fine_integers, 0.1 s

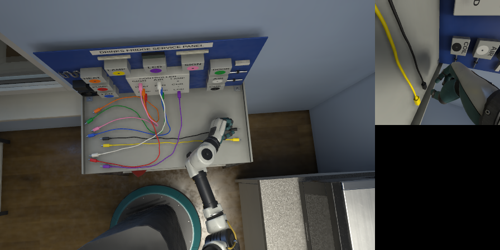R 376 -523 48, -11 -78 -61, 99 -15 1, 10, tips 15 29 124, 15 64 126, 6 44 74, -10 40 66, -21 39 60. Base. Camera 236 -290 1270, 17 -6 -98, -32 -95 0
37589,-52258,4790,18172,15603,-8848,1015,1536,2906,12402,1532,6444,12556,636,4399,7432,-984,4046,6566,-2114,3874,6009,0,0,0

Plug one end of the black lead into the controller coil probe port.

37318,-52791,3851,18685,15273,-9091,1012,1534,2918,12402,1519,6398,12544,632,4415,7397,-989,4056,6542,-2085,3865,6007,-2,1,0
